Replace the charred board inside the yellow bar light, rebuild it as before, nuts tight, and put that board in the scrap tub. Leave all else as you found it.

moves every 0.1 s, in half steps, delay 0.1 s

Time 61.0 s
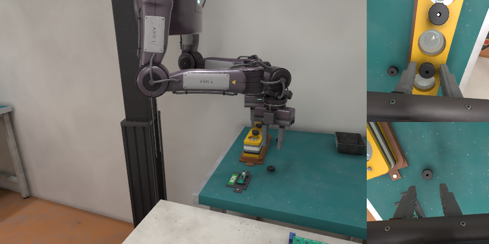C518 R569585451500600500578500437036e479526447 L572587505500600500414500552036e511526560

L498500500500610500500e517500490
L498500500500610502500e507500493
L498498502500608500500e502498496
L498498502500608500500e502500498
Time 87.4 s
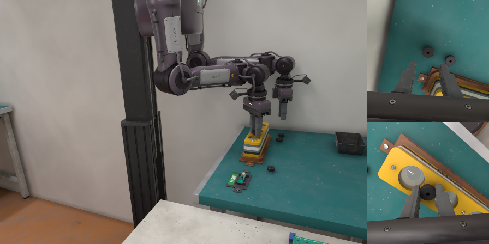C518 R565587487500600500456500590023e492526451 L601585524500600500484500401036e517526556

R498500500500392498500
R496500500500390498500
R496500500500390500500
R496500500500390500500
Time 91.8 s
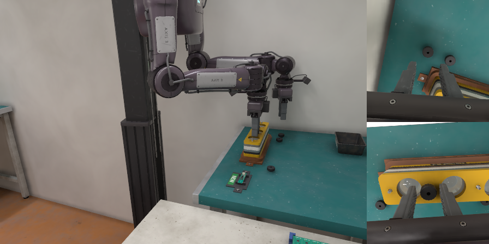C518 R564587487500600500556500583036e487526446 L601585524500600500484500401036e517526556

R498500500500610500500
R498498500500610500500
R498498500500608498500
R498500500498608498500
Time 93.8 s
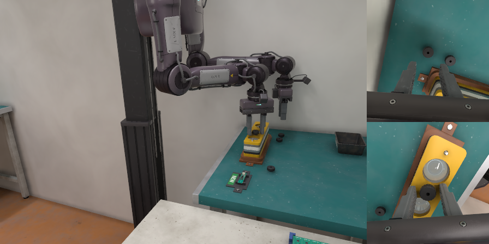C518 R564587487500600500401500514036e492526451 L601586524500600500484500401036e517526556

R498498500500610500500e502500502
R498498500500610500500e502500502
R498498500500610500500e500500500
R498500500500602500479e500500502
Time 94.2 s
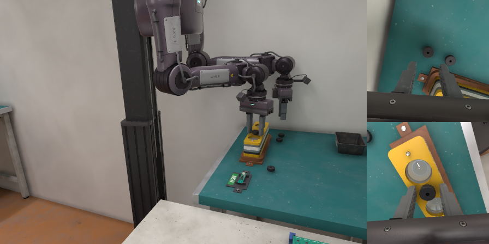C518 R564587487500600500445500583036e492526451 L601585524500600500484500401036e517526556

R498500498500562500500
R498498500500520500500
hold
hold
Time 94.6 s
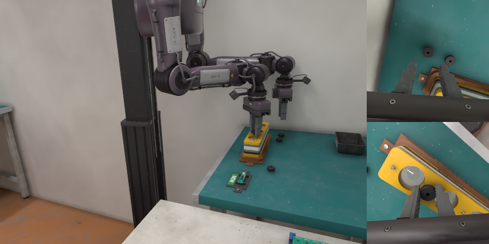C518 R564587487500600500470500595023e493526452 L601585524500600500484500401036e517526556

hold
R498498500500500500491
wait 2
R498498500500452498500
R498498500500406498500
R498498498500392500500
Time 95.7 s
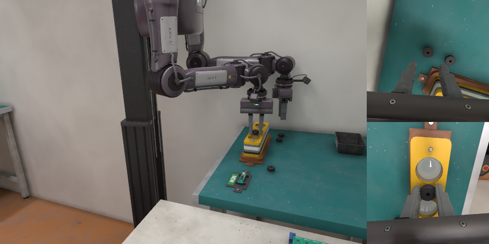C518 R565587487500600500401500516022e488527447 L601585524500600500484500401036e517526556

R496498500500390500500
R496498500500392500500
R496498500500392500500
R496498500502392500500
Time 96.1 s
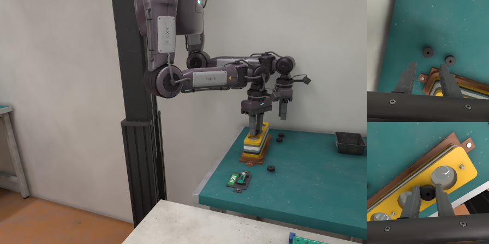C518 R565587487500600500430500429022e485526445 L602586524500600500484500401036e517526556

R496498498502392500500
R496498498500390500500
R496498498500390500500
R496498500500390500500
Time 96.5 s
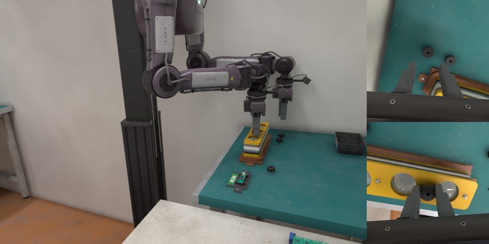C518 R565587487500600500508500400022e484526445 L601585524500600500484500401036e517526556

R496498498500392500500
R496498498500392500500
R496498498500390500500
R496498498500392500500
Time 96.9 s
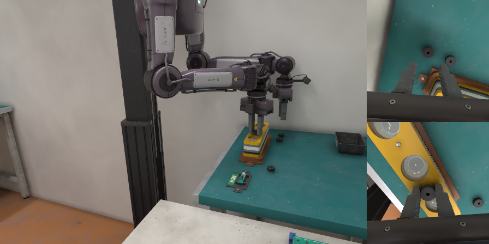C518 R565587487500600500580500440022e486526445 L602586524500600500484500401036e517526556

R496498498500392500500
R496498498500390500500
R496498498500390500500e531500509
R496498496498390500500
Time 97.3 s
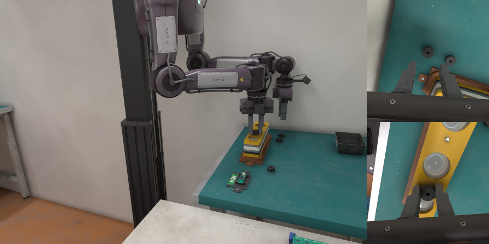C518 R564587487500600501598500520022e490526447 L601585524500600500484500401036e517526556

R498498496498390500500
R498498496500392500500e520500504
R498498498500392500500e508500501
R498498498500390500500e504500500
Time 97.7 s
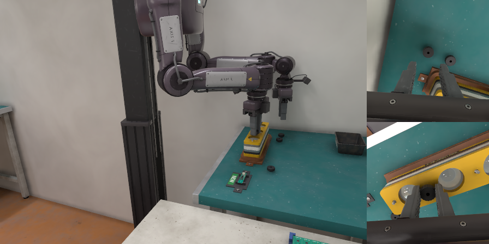C518 R564587487500600500549500587022e494526448 L601585524500600500484500401036e517526556

R498498498500390500500e502502502
R498498498500390500500e500502502
R498498498500392500500e502500500
R498498498500390500500e504500500
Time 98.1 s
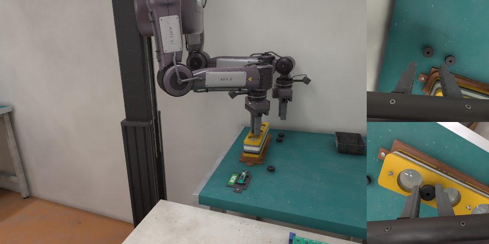C518 R564587487500600500468500595022e494526448 L601585524500600500484500401036e517526556

R498498498500396500514e506502503
R498498500500438500500
R498498500500480500500
hold
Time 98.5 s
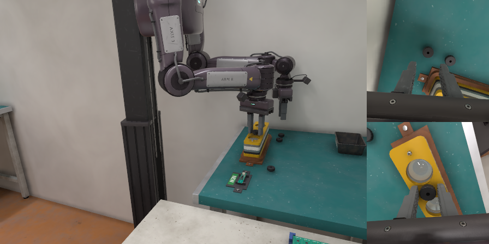C518 R564587487500600500426500568036e495526448 L601585524500600500484500401036e517526556

R498500500500508500500
R498500500500548500500
R498500500500590500500
R498498500500606498500
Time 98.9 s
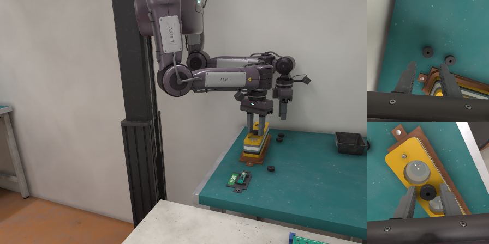C518 R565587487499600500455500589036e492526448 L601586524500600500484500401036e517526556

R496498500500610498500
R498498500500610500500
R498500500500608500500
R498500500500608500500
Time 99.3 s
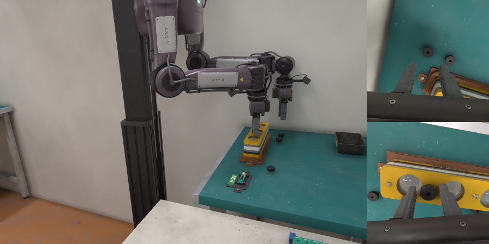C518 R564587487500600500538500593036e487526447 L601585524500600500484500401036e517526556

R498498500500608500500
R498498500498608500500
R498500500498608500500
R500500500500610498500
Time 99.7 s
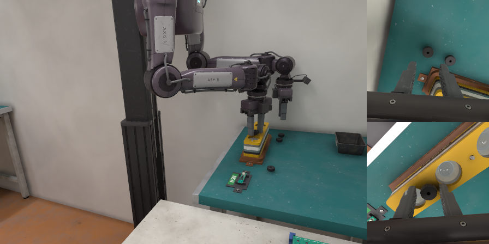C518 R564587487499600500594501533036e485526446 L601585524500600500484500401036e517526556

R498498500500610498500
R498498500500610500500
R498500500500610500500
R498500500500608500500
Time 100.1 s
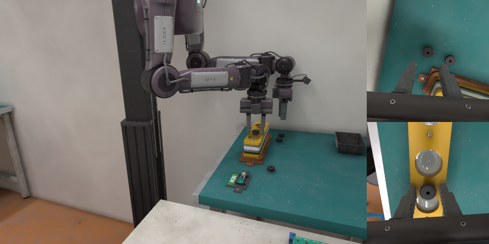C518 R564587487500600501587500451036e484526445 L601585524500600500484500401036e517526556

R498498500500608500500
R498498500500608500500
R498500500500610502500
R500500500500610500500
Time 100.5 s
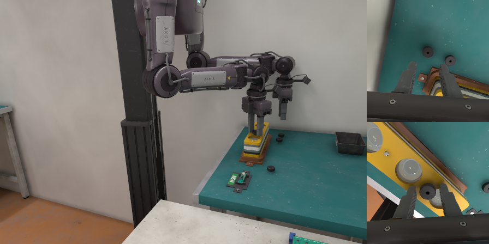C518 R564587487500600501520501402036e485526446 L601585524500600500484500401036e517526556

R500498500498608500500e523502512
R498498500498610500500
R498498500500610500500
R498500500500608500500
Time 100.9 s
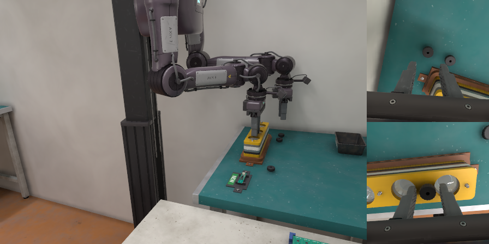C518 R565587487500600500440500420036e489526448 L601586524500600500484500401036e517526556

R498498500500608500500
R498498498500610500500e517500514
R498498498500610500500e509500507
R496500500500608500500e506500503
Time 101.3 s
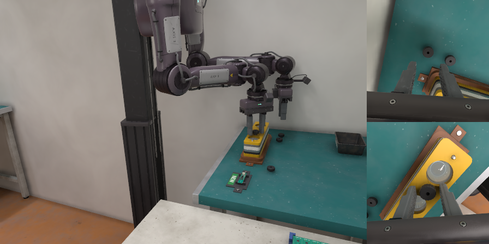C518 R565587487500600500400500493036e492526451 L601586524500600500484500401036e517526556

R498500500500608500500e502500502
R498498500500610500500e502498500
R498498500500610500500e502498502
R498500500500610500500e502500502
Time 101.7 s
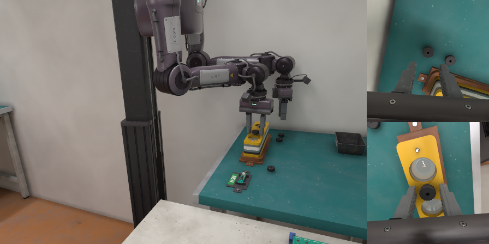C518 R564587487500600500428500570036e492526451 L601585524500600500484500401036e517526556

R498498500500602500479e502500502
R498498500500562500500
R498498498500522500500
hold
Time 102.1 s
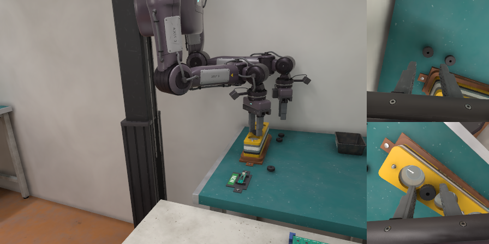C518 R564587487500600500470500595025e493526452 L601585524500600500484500401036e517526556

hold
hold
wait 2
R498500500500452500500
R498500500500406500500
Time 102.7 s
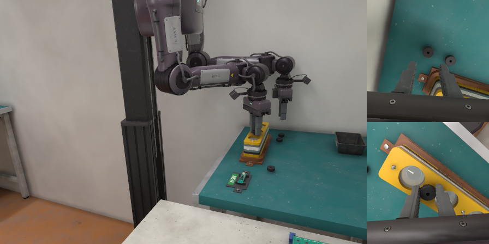C518 R565587487500600500456500590024e492526451 L601585524500600500484500401036e517526556

R498498500500392500500
R498498498500390500500
R496498500500388500500
R496500500500390500500
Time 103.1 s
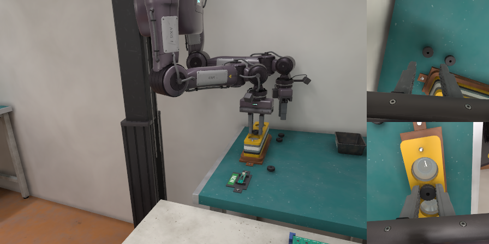C518 R565587487500600500404500526024e488526447 L602586524500600500484500401036e517526556

R496500500502392500500
R496498500502390500500
R496498500500390500500
R496500500500392500500
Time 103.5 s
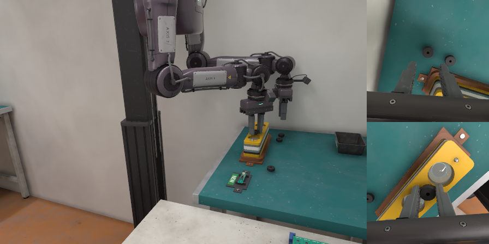C518 R565587487500600500417500445024e486526445 L602586524500600500484500401036e517526556

R496500498500392500500
R496498498500390500500
R496500498500390500500
R496500500500390500500
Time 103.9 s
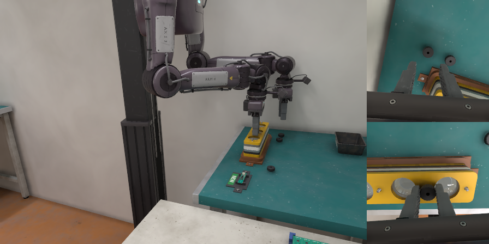C518 R565587487500600500487500401024e484526445 L602586524500600500484500401036e517526556

R496498500500392500500
R496500498500392500500
R496500498500390500500
R496500498500392500500
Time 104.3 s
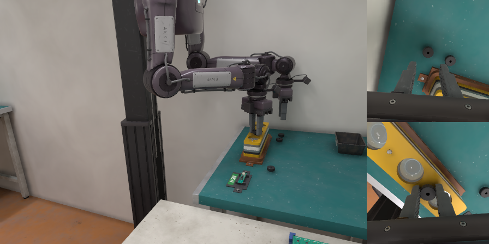C518 R565587487500600500566500424024e485526445 L602586524500600500484500401036e517526556

R496500498500392502500
R496500498500390500500
R496500498500390500500
R496500498500392500500e531500513
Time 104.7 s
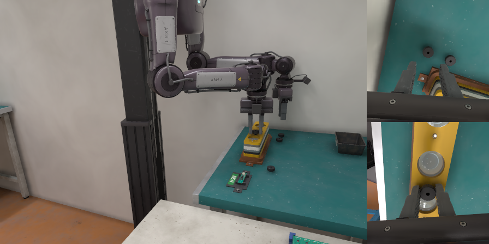C518 R565587487500600500600500499024e488526447 L601586524500600500484500401036e517526556

R496500498500390500500
R498500498500390500500
R498500498500392500500e518498504
R498500498500392500500e506500503
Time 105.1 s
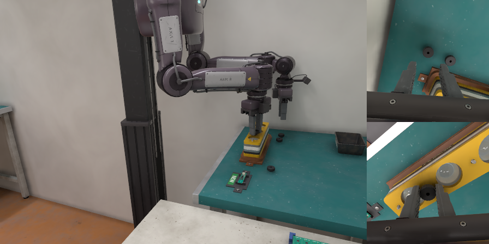C518 R564587487500600501566500575024e494526448 L601585524500600500484500401036e517526556

R498498498500392500500e502500500
R498498498500390500500e502500498
R498500498500390500500e502500498
R498500498500390498500e502502498
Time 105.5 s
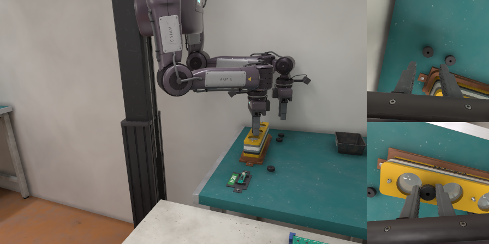C518 R564587487499600500488500599024e494526448 L601586524500600500484500401036e517526556

R498498500500390498500e504502500
R498498500500398500500e506500503
R498494500500438500500
R498490500500478500500
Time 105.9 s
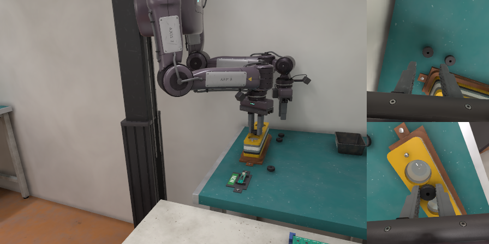C518 R564586487500600500427500569024e494526449 L601585524500600500484500401036e517526556

hold
hold
hold
R498492498500516500500
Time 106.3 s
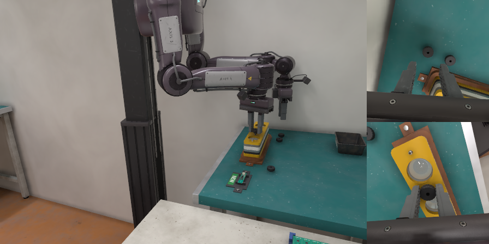C518 R564586487500600500426500567024e494526450 L601585524500600500484500401036e517526556

R500486496500534500500
R506490483500566500500
R514494463500596498500
R517498453500608498500
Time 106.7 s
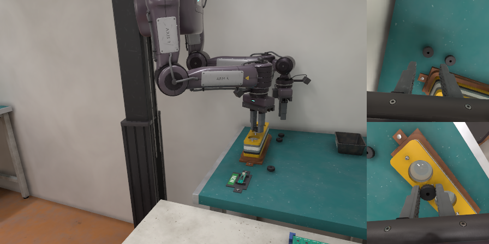C518 R566584483500600500467500594024e490526451 L601585524500600500484500401036e517526556

R517496453500610500500
R517496453498610500500
R516498457498608500500
R516498457500608500500
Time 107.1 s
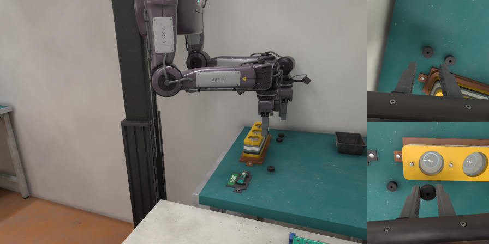C518 R570583472500600500550500587024e487526450 L601585524500600500484500401036e517526556

R516500459500610500500
R513508467498610500500
R509518475498608500500
R506528483498608498500
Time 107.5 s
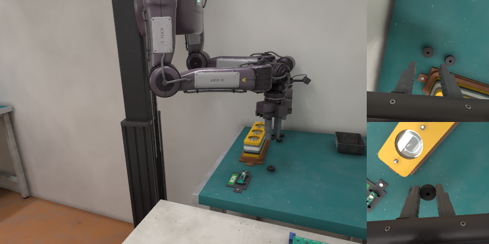C518 R574586465499600500598501520024e486526448 L601585524500600500484500401036e517526556

R503534488500610498500
R501542494500610500500
R498546500500610500500
R498548502500610500500
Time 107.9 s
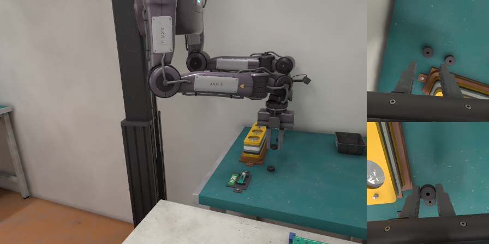C518 R574595463500600500579500439024e486526447 L601585524500600500484500401036e517526556

R498550500500602500500e513500529
R500546500498568500500e515500530
R498538500498532500512e514500518
R498522500
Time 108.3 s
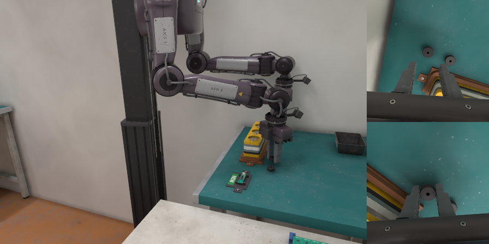C518 R574605463500600500536500407024e488526453 L601586524500600500484500401036e517526556

R498506500500502498500
hold
hold
hold
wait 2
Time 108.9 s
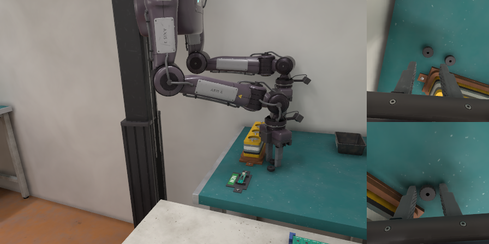C518 R574606463500600500535500406036e488526453 L601586524500600500484500401036e517526556

R498468500 L485488488500478500538
R495436493 L468478475500454500500
R483422470 L448484458500440500500
R473424445 L431496445500432500500
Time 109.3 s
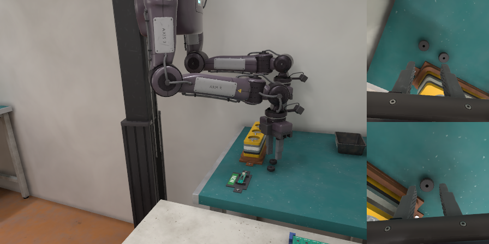C518 R573595460501600500535500406036e484526449 L595583518500600500514500401054e513526557

R474440443 L424500438500428500500
R477460453 L422500438500426500500
R487480474 L424500438500426500500
R497494494 L428502440500426500500
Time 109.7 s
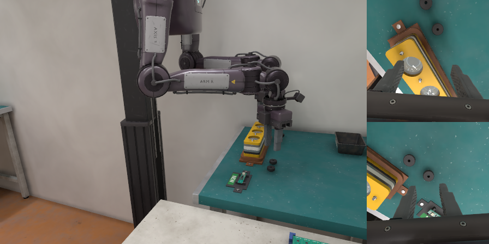C518 R569585451501600500535500406036e479526447 L578583504500600500565500424074e510526562

L441514452500430500500
L454526463500438500500
L474532479498464500500
L491536493498488500500
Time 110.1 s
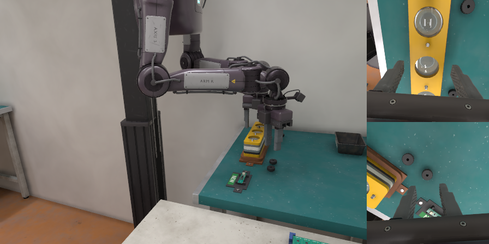C518 R569586451500600500535500406036e479526447 L568588496500600500591500458074e510526562

L496538500
L498536502
L498534502e493500491
L500530502500500500474
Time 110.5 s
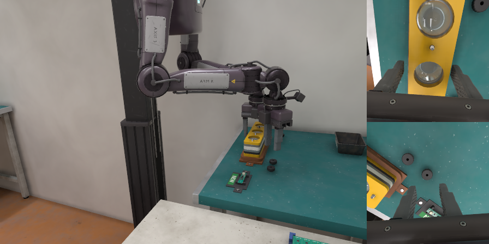C518 R569586451500600500535500406036e479526447 L568596496500600500591500459074e507526559

L500516502
hold
hold
hold
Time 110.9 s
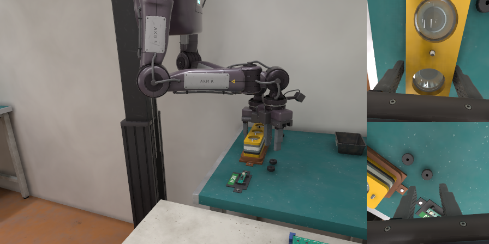C518 R569586451500600500535500406036e479526447 L568599496500600500591500459066e507526558

hold
L498500502
hold
hold
L498500502500502500490
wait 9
R500498502
hold
hold
R498500502
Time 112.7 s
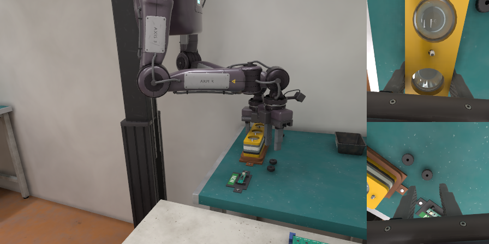C518 R569586451500600500535500406036e479526447 L568599496500600500591500459056e506526558

L498496500
L498478500
L498454500
L498438500
L498434502
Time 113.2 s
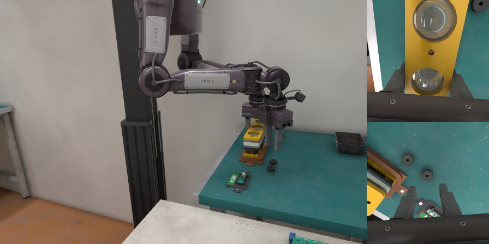C518 R569586451500600500535500406036e479526447 L568591496500600500591500459056e508526561

L498440500
L500450500
L500470500
hold
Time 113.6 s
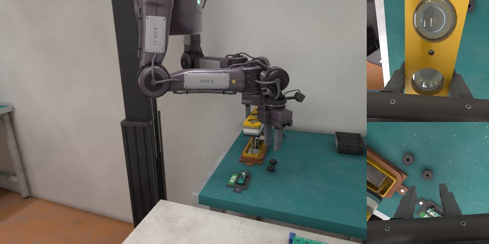C518 R569586451500600500535500406036e479526447 L568581496500600500591500458056e511526564

L498494500
hold
R498496504500498500487 L500496504500504500500
R498488520500486500500 L509496525500528500500
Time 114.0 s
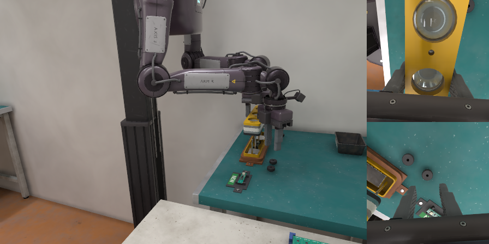C518 R569585451500600500536500407036e479526447 L568581496500600500590500457056e511526564

R498480542500470500500 L521496548500556500500
R499486572498460500500 L527496567500576500500
R498496594500454500500 L532496578500586500500
R498502602500452500500 L534496580500590500500
